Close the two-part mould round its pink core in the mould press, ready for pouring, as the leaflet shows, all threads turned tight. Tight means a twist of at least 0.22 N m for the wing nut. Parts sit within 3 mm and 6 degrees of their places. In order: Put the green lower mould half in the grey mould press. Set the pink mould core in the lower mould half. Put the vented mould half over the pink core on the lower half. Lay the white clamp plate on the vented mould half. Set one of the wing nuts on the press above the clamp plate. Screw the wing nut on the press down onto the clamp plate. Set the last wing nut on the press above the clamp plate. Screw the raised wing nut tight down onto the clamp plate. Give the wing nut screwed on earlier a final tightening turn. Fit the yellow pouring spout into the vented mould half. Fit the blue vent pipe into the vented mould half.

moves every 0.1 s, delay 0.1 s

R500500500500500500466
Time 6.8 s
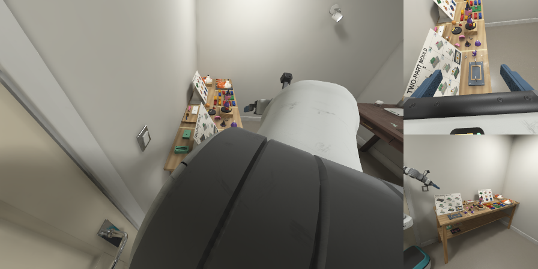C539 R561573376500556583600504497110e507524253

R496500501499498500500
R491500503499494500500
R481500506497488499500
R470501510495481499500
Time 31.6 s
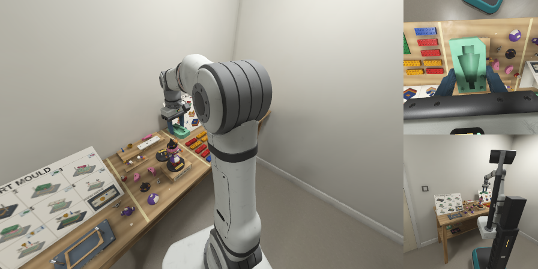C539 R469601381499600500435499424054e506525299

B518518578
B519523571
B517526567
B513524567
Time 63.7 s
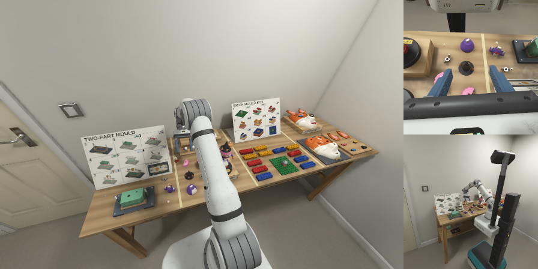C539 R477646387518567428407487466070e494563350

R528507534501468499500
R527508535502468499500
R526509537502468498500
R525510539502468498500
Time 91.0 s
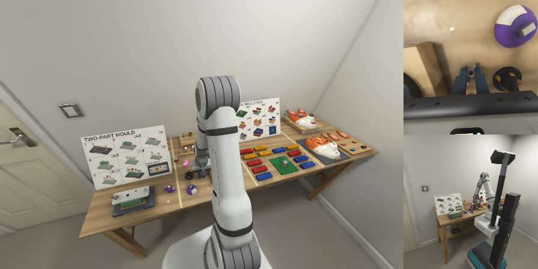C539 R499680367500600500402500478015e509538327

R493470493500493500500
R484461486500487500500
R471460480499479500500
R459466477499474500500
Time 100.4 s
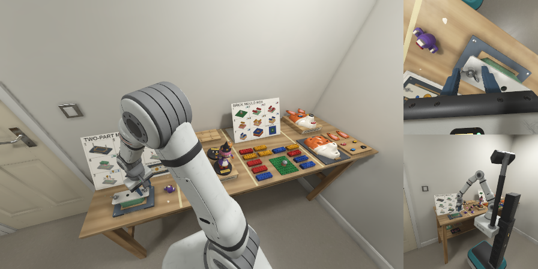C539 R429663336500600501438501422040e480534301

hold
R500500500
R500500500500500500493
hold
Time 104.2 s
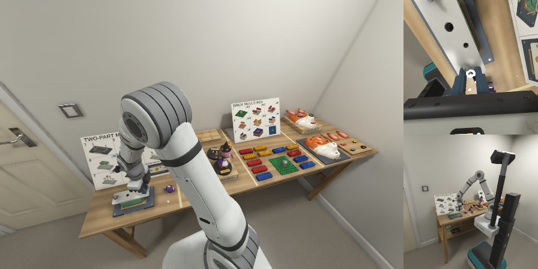C539 R429663336500600500507500600016e480534301

hold
R500500500500501500518
hold
hold
hold
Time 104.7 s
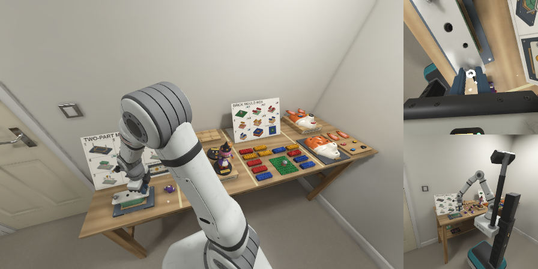C539 R429663336500600500508500600023e480534301

hold
hold
R500499500
R500497500
R499493500
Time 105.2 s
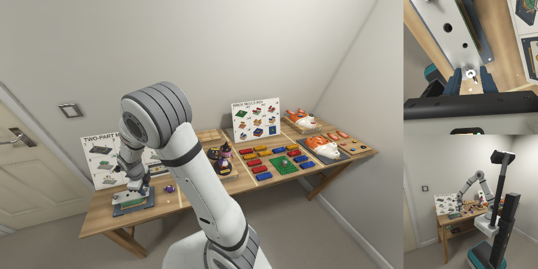C539 R429663336500600500509500600034e480534301

R497485499500496500500
R493480498500490500500
R488482496500475500500
R484488495500461500500
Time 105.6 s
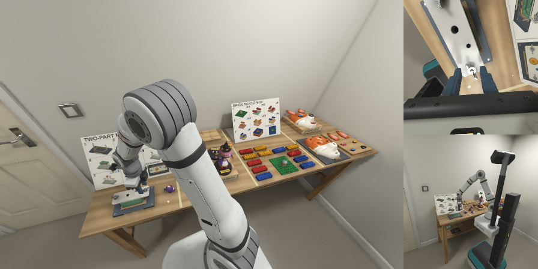C539 R426657336500600501499499600034e482533299

R483492495500454500500
R484494496499452500500
R484494496499452501500
R484495496499452501500
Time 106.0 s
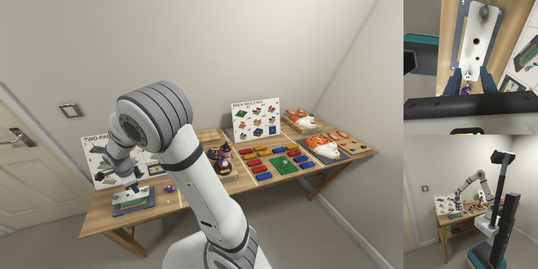C539 R420653334500600500438500578034e480533297

R485496495500452500500
R485496496500452500500
R485497496500453500500
R485498496500453501500
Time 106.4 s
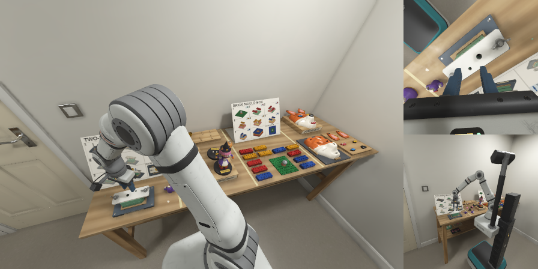C539 R413651332501600500402500521034e477534297

R485498496500452501500
R484498496500452500500
R484500495500452500500
R484501495500452500500
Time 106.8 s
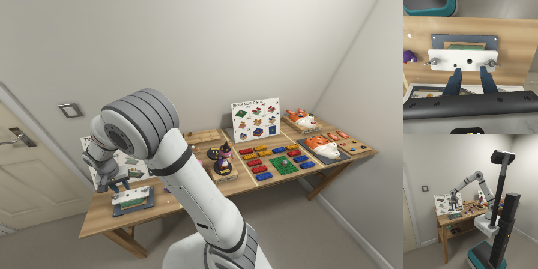C539 R407651330500600501411501455034e474536296

R483502495500452501500
R482505495500453501500
R482512495500458500500
R483518495500466500500
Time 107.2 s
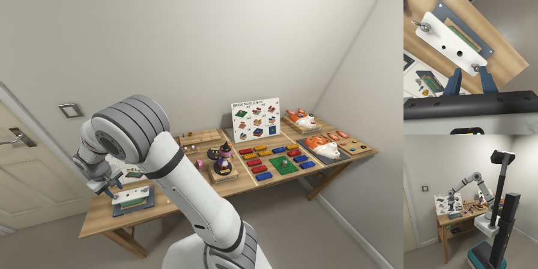C539 R399652328500600501459501409034e469538296

R489523497500480500500
R496523499
R500516500
R500508500
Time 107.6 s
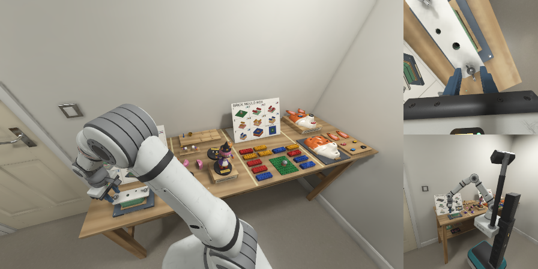C539 R396662327500600501482501402034e463544298

hold
hold
hold
R501500500500500500493
hold
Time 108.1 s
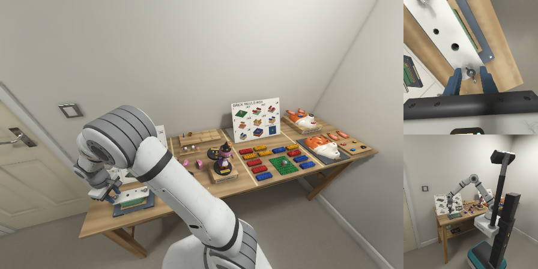C539 R396663327500600501482501402034e462544298

R500500500500500500493
R500500500500500500493
R500500500500500500493
R500500500500500500493
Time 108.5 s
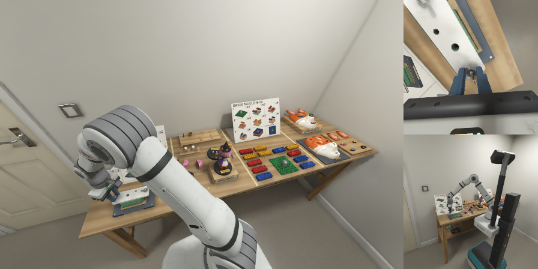C539 R396663327500600501482501402017e462544298

R500499500500500500493
hold
hold
R500499501500500500494
R500500501500510500504
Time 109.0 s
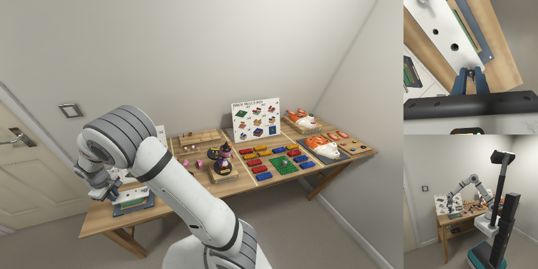C539 R396663327500600501482501402015e462544298

R500500500500529500500
R500500500500544500500
R500500500500549500500
R500500500500550500500
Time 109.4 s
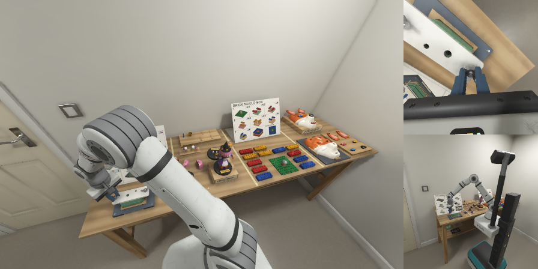C539 R396663327500600501443500418015e462544298

R500500500500550500500
R500500500500546500500
R500500500500537500500
R500500500500525500504
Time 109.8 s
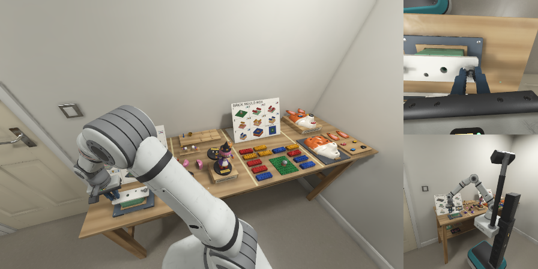C539 R396663327500600501405500468016e462544298

hold
R500500500500506500500
hold
hold
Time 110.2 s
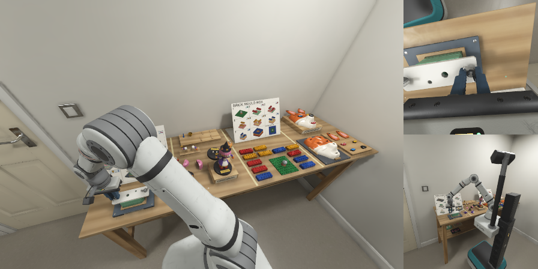C539 R396663327500600501402500482016e462544298

hold
hold
R500500500500501500532
hold
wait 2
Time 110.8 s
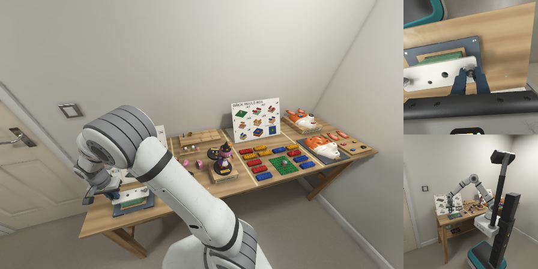C539 R396663327500600501402500482018e462544298

hold
hold
hold
hold
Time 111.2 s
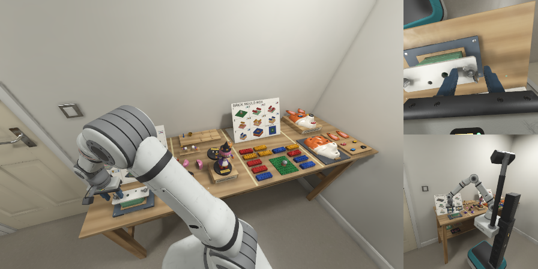C539 R396663327500600501401500483048e462544298

R500498500
R500496500
R502489501
R506481503500501500500
R516476511498505500500
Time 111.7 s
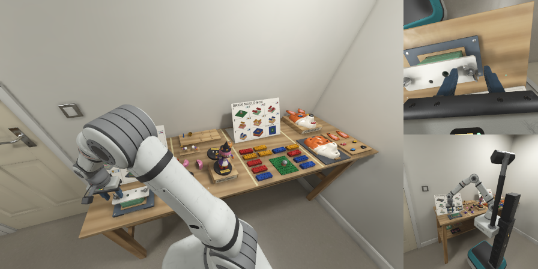C539 R396661327500600501401500483048e463544298

R530476522496511501500
R540478531494517502500
R544479534493521503500
R544480535493524504500
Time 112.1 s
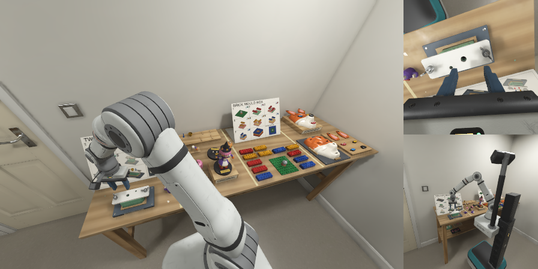C539 R407651335498600496400498497048e473537300

R544481537494525506500
R544484539494527508500
R543486540494528508500
R542488541495529508500
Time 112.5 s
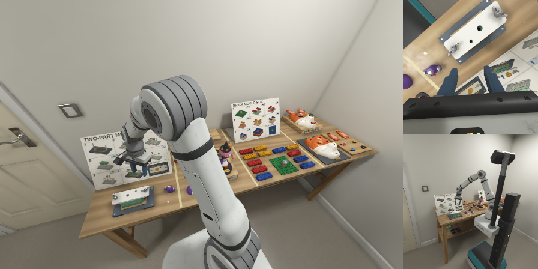C539 R425644351486598489406491533048e488532304

R542490543495530509500
R541493545496532510500
R540496547496532510500
R538500549496532509500
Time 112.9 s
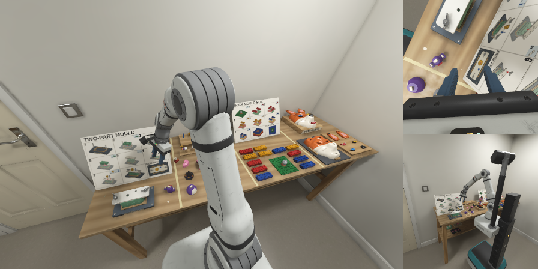C539 R443639368468594491431483571048e500529308

R537503551495532509500
R535506553495532510500
R532509555495532510500
R528513556495531510500
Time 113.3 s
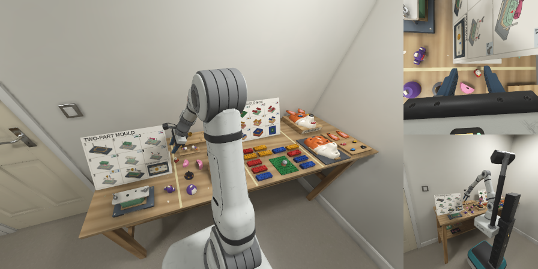C539 R459640389453588503473482595048e508532316

R525516557495530511500
R522519558496530511500
R519521558497529512500
R515523559498527512500
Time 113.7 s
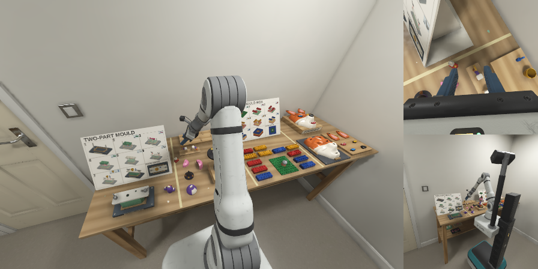C539 R470647413445581519518489598048e513539330

R512524560499525511500
R509525560501524510500
R506525559502522509500
R504523553502518507500
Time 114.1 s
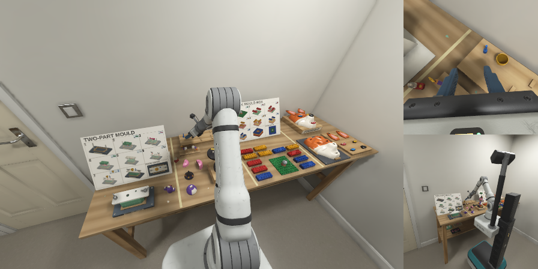C539 R476657437443572538553497585048e515552345

R502518545503514505500
R500512531503509503500
R498506518
R497503508
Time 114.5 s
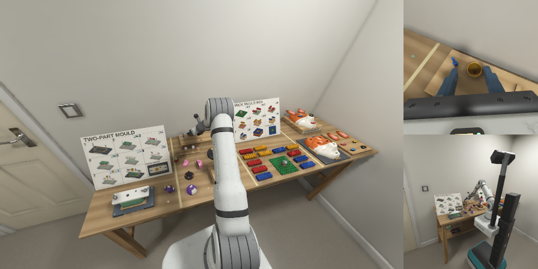C539 R478665456446567552570500572048e515564355

R498500503
hold
hold
hold
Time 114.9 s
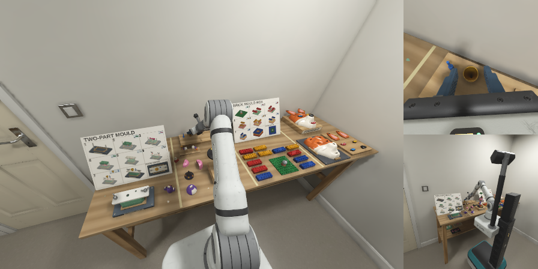C539 R478665458447566553570500571048e514566356

R498504500
R497509501
R496514503500499500500
R496516504
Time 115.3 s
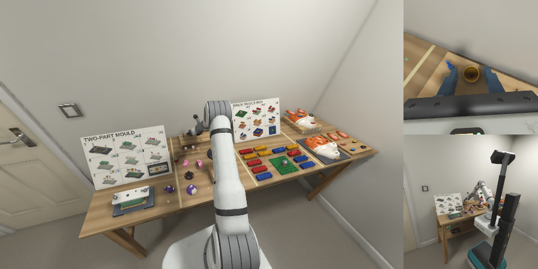C539 R477669459446566552570500572048e514568358

R496513503
R497508502
R499503501
hold
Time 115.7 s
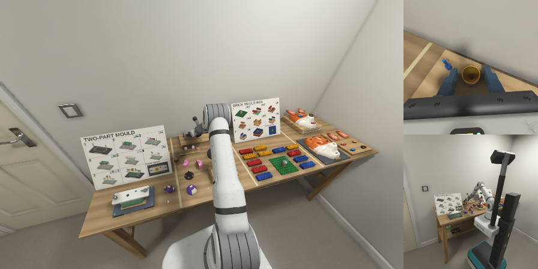C539 R475672460446566552570500572048e513571359

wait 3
R500500500500500500496
hold
hold
R500499500500500500496
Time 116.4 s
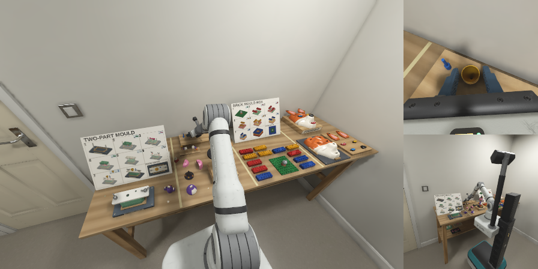C539 R475673460446566552570500572044e513572360

hold
R500499500500500500496
hold
R500500500500500500496
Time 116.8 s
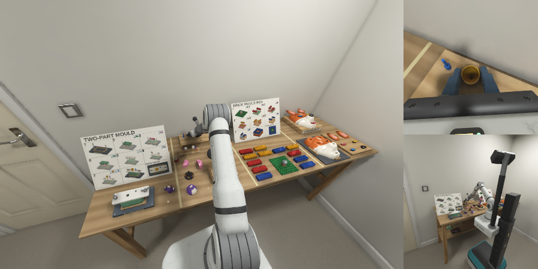C539 R475673460446566552570500572036e513571360

hold
R500500499500500500496
hold
hold
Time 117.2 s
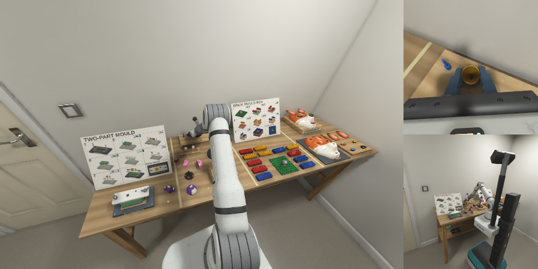C539 R475673460446566552570500572031e513571360

hold
R500497500500500500496
R500494500
R500485500
R500477496
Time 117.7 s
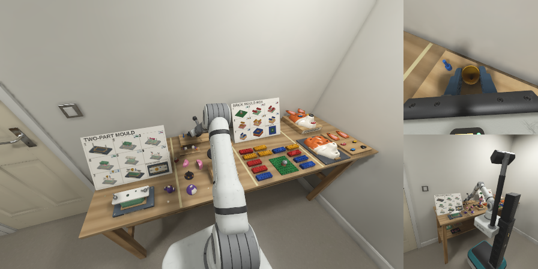C539 R475671460446566552570500572031e513571359

R500470477500499500500
R499469455500498500500
R497467443500496500500
R495468441500494500500
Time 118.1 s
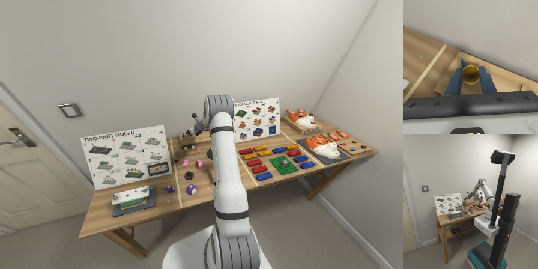C539 R475657445445566551568500573031e514554347

R492469441500492500500
R489469440500490500500
R486471440500487499500
R482473439500483500500
